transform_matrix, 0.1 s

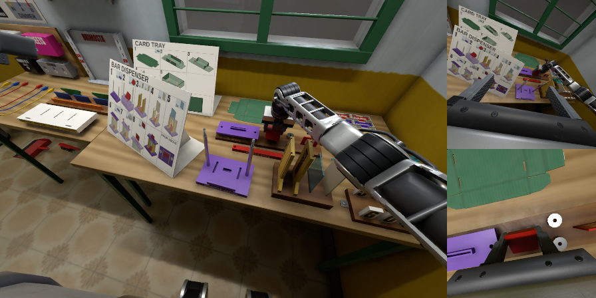R 656 -130 54, 31 -4 -95, -12 -99 0, 55. L 319 315 445, 77 -41 -50, -33 -91 24, 110. Base. Camera 118 10 527, 65 8 -75, 12 -99 0
right matrix: 0.944 -0.120 0.308 0.656 -0.113 -0.993 -0.039 -0.130 0.311 0.002 -0.950 0.054; gripper: 0.055
left matrix: 0.551 -0.330 0.767 0.319 0.019 -0.913 -0.407 0.315 0.834 0.239 -0.497 0.445; gripper: 0.110
base: 0.000 0.000 0.000

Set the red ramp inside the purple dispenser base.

right matrix: 0.943 -0.128 0.306 0.636 -0.121 -0.992 -0.041 -0.111 0.309 0.002 -0.951 0.087; gripper: 0.045
left matrix: 0.551 -0.330 0.767 0.319 0.019 -0.913 -0.407 0.315 0.834 0.239 -0.497 0.446
